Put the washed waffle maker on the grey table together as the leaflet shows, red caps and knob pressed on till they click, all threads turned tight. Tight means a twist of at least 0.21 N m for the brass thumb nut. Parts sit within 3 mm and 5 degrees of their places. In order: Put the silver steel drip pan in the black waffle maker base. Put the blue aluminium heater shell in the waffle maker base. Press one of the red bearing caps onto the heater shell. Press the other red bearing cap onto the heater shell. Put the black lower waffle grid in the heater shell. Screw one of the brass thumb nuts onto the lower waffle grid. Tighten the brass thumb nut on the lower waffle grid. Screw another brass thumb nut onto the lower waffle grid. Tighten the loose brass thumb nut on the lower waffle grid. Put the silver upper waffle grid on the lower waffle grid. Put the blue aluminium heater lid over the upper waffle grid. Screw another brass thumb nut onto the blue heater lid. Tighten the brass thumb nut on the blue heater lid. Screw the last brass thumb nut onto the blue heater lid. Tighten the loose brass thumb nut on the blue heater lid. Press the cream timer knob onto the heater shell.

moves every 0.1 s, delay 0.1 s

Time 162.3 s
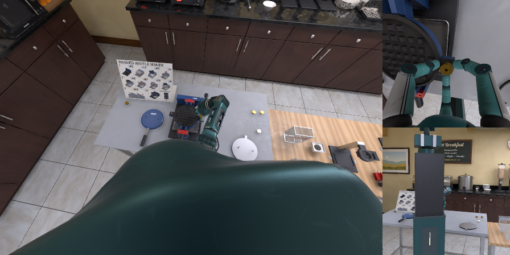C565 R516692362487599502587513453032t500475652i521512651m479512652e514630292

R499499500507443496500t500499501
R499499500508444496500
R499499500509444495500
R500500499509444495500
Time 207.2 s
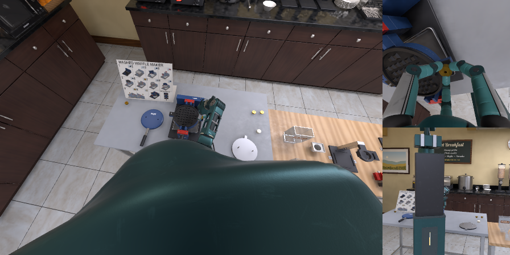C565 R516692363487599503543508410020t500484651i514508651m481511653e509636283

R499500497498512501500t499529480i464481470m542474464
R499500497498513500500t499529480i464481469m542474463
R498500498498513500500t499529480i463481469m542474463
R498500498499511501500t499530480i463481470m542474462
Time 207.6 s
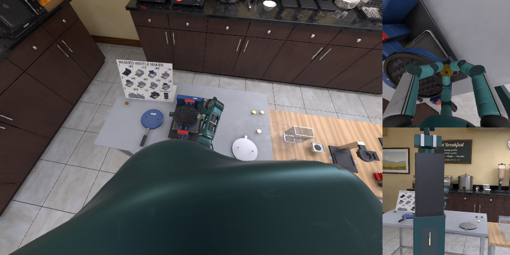C565 R516693362487599503530506405020t500484651i515508651m481511653e508637281

R498500499499508501500t499530480i463481470m542474462
R499500499499506501500t499531480i463481470m541475463
R499499499499505500500t499531480i463481470m541475463
R499499499499506500500t499531480i463481470m541475464
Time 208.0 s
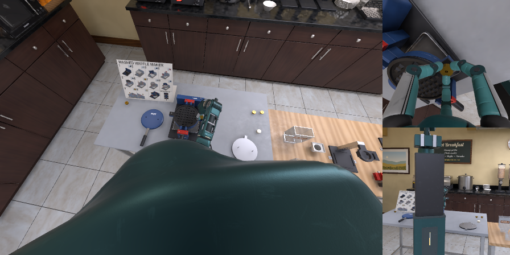C565 R516693363487599503520505402020t500483651i515509651m482510653e507637281

R498499499499506501500t499531480i463482470m541475464
R498499499500506501500t499531480i463482470m541475463
R498500499500506501500t499531479i463482470m541475463
R497500499499505501500t499531480i465483472m542474463
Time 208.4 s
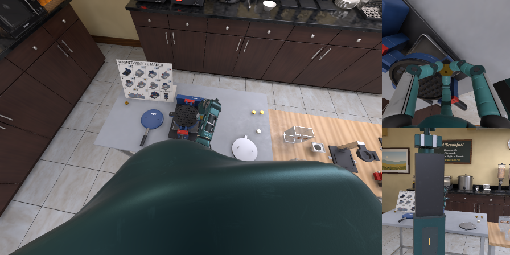C565 R516693362487599503513505401020t500483652i514508651m481511653e506637280

R497500499499505500500t499531480i465484473m542474463
R497500500499505500500t499531480i466484473m542474463
R497500500499505501500t499531480i466484473m542474462
R497500500499504501500t499531480i466484473m542474462
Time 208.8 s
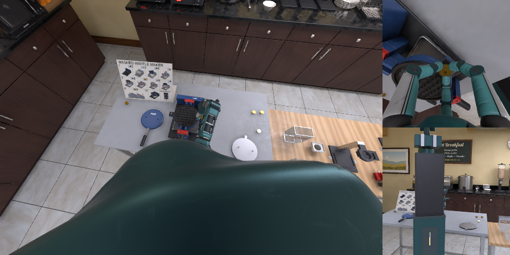C565 R516692362487599503507504400019t500483652i513508650m481511653e506638280

Rt499531480i466485474m542474462
Rt499531480i466485474m542474462
Rt499531480i467485474m542473462
Rt499531480i467485475m542473462
Rt499531480i467485475m542473462
Rt499531480i467486475m542473461
Rt498531480i467486475m542473461
Rt498531480i467486476m542473461
Rt498531480i467486476m542473461
Rt498530480i467486476m542473461
R499500500500500500500t498530480i467487476m542473461
Rt498530480i468487477m542473461
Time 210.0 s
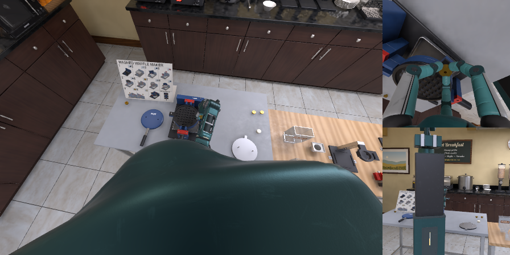C565 R516692363487599502505503400019t500483652i513507650m481511653e506638280

Rt498531480i468487477m542473461
Rt498530480i468487477m542473460
R500500500500500500500t498530480i468487477m542473460
Rt498530480i468488478m542473460
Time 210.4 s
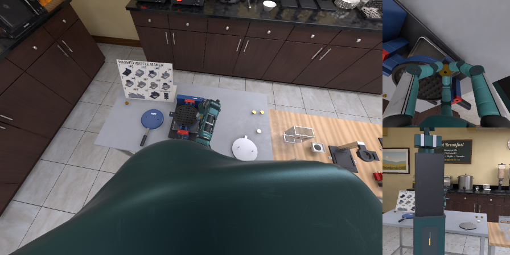C565 R517693362487599502506503400019t500483652i513507650m481511653e506638280

Rt498530480i468488478m542473460
Rt498530480i469488478m542472460
Rt498529481i471487479m541474463
Rt499515492i484494492m523485486
Rt500499500i499500500m501500500
Ri501500500m499500500
Rt500499500i501501500m499500500
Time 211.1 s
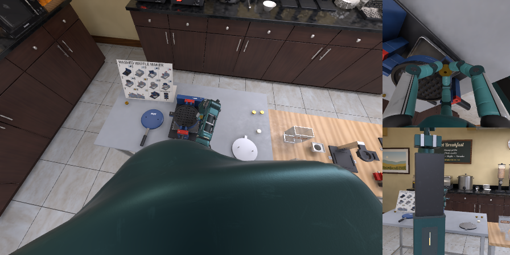C565 R517693362487599502507503400022t500482652i514508651m479512654e506638280

R499500500t500499499i501501499m499500499
Rt500497499i502501499m498501499
Rt500494500i507504500m497502499
Rt500494501i508505501m498501499
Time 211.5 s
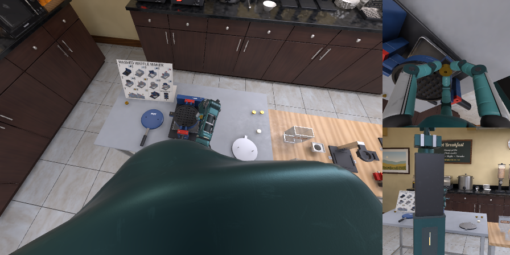C565 R517693362487599502506503400027t500479651i516509651m477513653e506638280

Ri506504502m500500499
hold
Rm501499500
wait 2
R498500500500502500500t500496500i503502500m497502500
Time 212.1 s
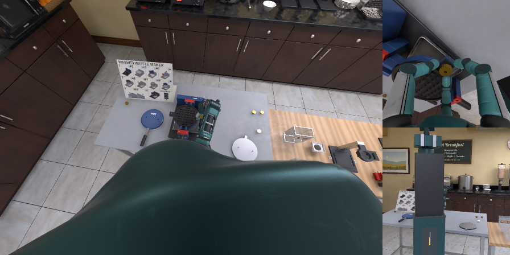C565 R517693362487599502506503400037t500474652i523513652m477513653e506638280

R497499500500503501500t500495500i504502500m496502500
R497493500
R499485500
R500477500
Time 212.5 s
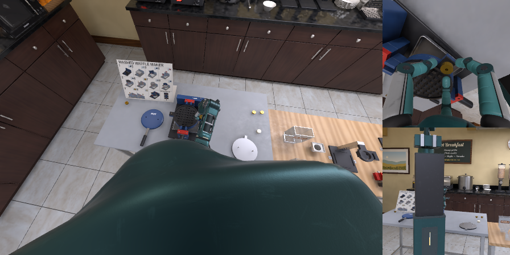C565 R516691362486599503504503400045t500469652i527515653m473515653e506638280

R500474500
R500477500
R500483500
R500491500
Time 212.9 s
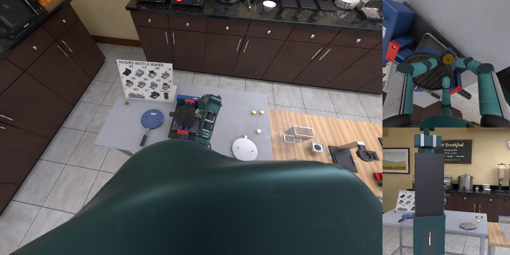C565 R516681362486599503504504400046t500469652i527516653m473516653e506637281

hold
hold
hold
B504500494
B510500482
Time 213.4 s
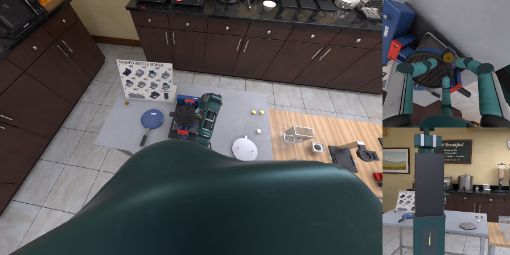C565 R516680362486599503504503400046t500469652i527516653m473516653e506637281

B517500468
R501501503 B523499455
B529498444
R502501501 B534498436
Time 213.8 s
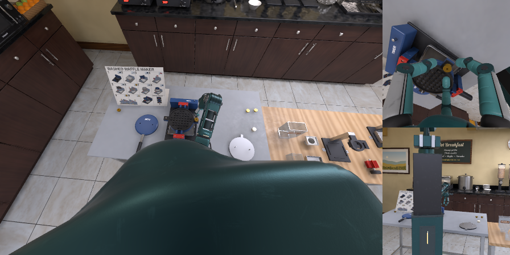C565 R516679363486599503504504400046t500469652i527516653m473516653e506637280

B538498431
B540497425
B542497421
B542497423
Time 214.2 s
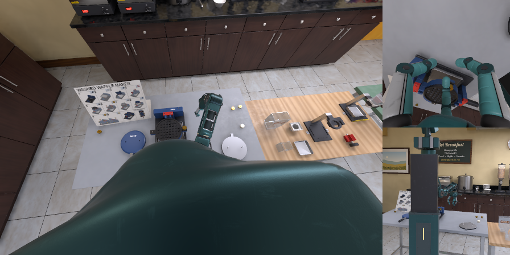C565 R517679362486599503504503400046t500469652i527516653m473516653e506637279

B540497426
B537497429
B534498437
B530498446
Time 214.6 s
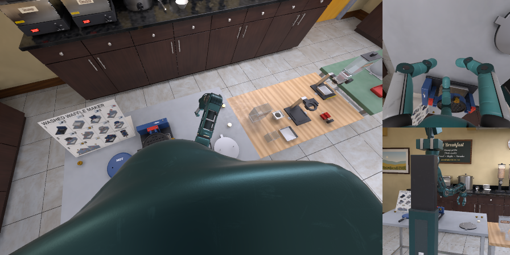C565 R517680362486599503504503400046t500469652i527516653m473516653e506637279

B524499457
B517499468
R499499499 B510499481
hold
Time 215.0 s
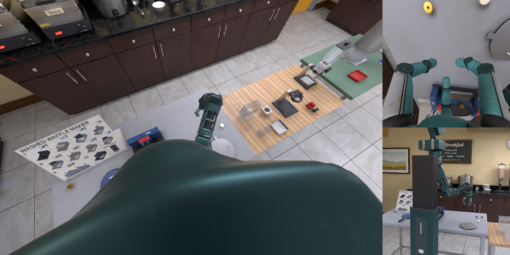C565 R517680362486599502504503400046t500469652i527516653m473516653e507637280

R499499498
hold
hold
hold
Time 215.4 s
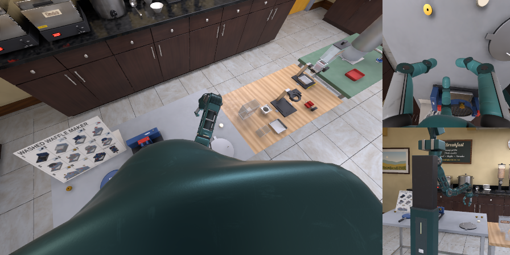C565 R516679363486599503504503400046t500469652i527516653m473516653e506637282

R500500500500491500500 B500500500
R500499498500481500500
R501498497500471499500
R501498497500463499500
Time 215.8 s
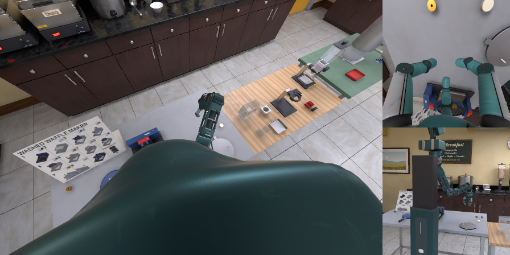C565 R516679361486599500522503402046t500469652i527516653m473516653e508637282

R502498498500458499500
R502498499501456499500
R502499503502456499500
R503499507503456498500
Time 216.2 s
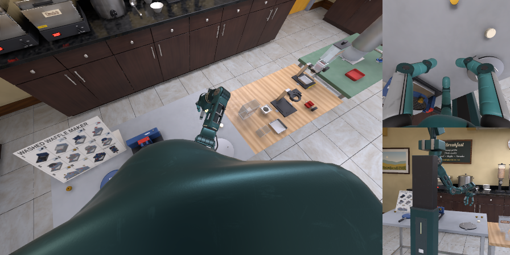C565 R517679361490599494574503433046t500469652i527516653m473516653e512632290

R504499510504457497500
R504500513505457496500
R504501515506457495500
R504502516506457494500
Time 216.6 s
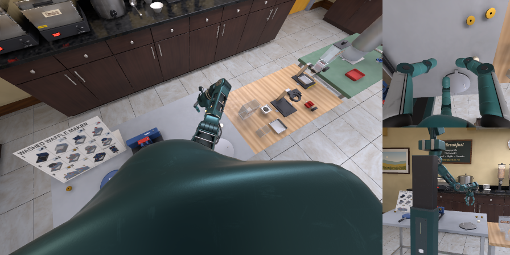C565 R519679365499600497600501491046t500469652i527516653m473516653e515622301

R504503515505457493500
R504502514505457492500
R505502511504457493500
R504501509503456493500
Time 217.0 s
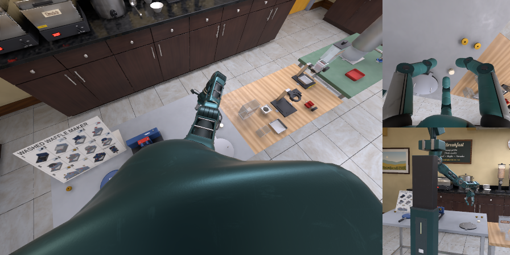C565 R521680371508599507586490551046t500469652i527516653m473516653e515611312

R503499506502456493500
R502498505501457493500
R502497504500457494500
R501497505499456494500
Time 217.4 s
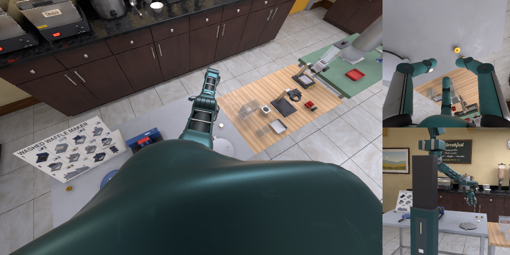C565 R522680374510598516537482591046t500469652i527516653m473516653e511603318

R501498504498456494500
R502497504496457494500
R502498503494457495500
R501497503493457496500
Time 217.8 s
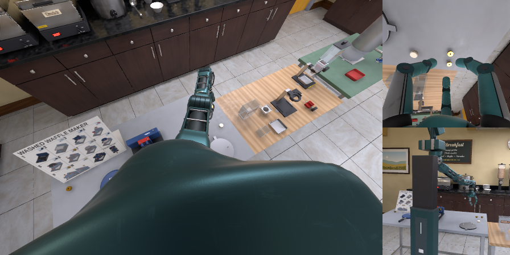C565 R523679376507598517474485595046t500469652i527516653m473516653e507603320

R501497500492457496500
R502497499492457496500
R503497499492457497500
R503497500493457499500
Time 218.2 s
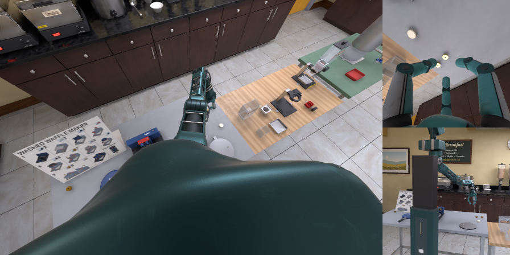C565 R524677376503600509421497562046t500469652i527516653m473516653e503606318

R504498502494457500500
R505499506496456500500
R505500511498456500500
R505500514499456500500
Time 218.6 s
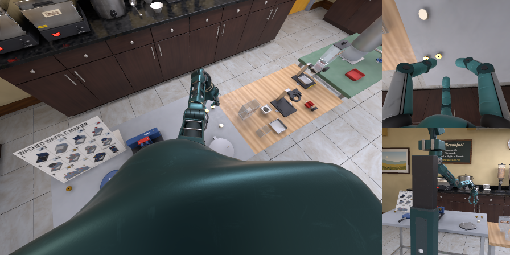C565 R526676378500600502400500503046t500469652i527516653m473516653e502614312

R505499517499456500500
R506499517499457499500
R506499518500458500500
R506500517500461500500
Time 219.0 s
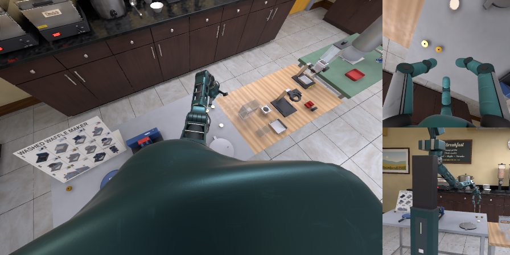C565 R528676385500600500418500442046t500469652i527516653m473516653e504617310

R505499514500469500500
R503500510501478500500
R502500505501489500500
hold
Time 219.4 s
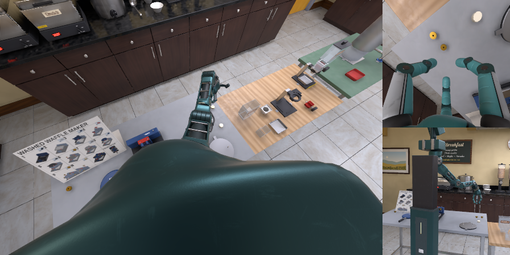C565 R530676390500600500448500415046t500469652i527516653m473516653e508615311

hold
hold
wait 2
R500502500
R499506500e500506500
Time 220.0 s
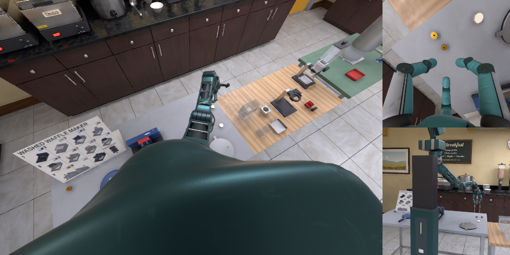C565 R530676391500600500449500414046t500469652i527516653m473516653e508615310

R499512500e500513500
R500519500e500519500
R500524500e501520501
R500526500e501520501
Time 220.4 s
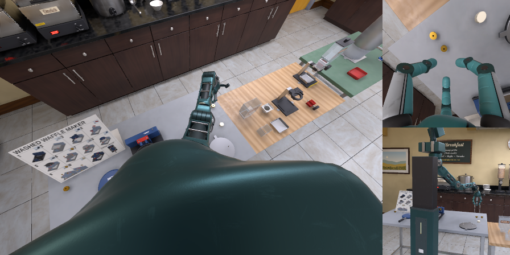C565 R530677391500600500449500414046t500469652i527516653m473516653e508614311

R500523500e500520500
R500519500e500520500
R500519500e500520500
R500520500e500520500
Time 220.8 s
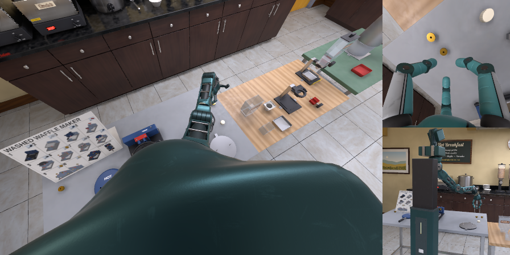C565 R530678391500600500448500414046t500469652i527516653m473516653e508614311

R500519500e500520500
R500519500e500520500
R500520500e500520500
R500521500e500520500
